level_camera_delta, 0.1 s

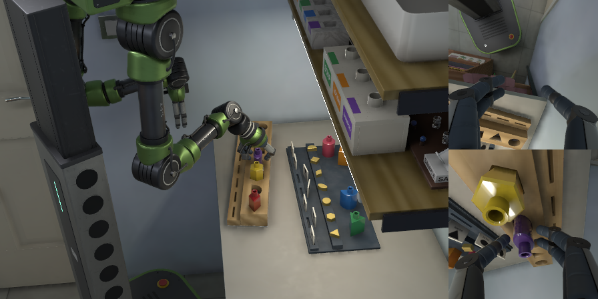R 47 1220 1642, 12 91 39, -94 -2 33, 42, tips 0 -30 145, 12 29 147, -12 30 147. L -220 1169 1813, 0 100 0, -19 0 98, 60, tips 0 39 145, 12 -38 146, -12 -38 146. Base. Camera 2108, -3 59 81, 100 5 0

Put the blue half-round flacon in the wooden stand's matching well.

R499497498500500500501t500499500i500501500m500500500 L500500500500500500501t500501500i500500500m500500500 B500500500
